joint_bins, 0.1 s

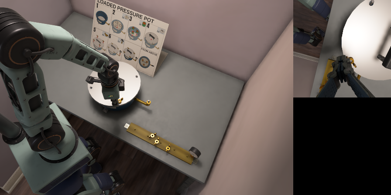R joints 3 8 13 144 -4 28 47, 308 43 156, 0 0 -100, 56 83 0, 0. Torso joints 402. Camera 124 -408 1072, 30 37 -88, 78 -62 0

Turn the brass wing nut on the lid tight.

123 132 129 123 126 130 136 0 128
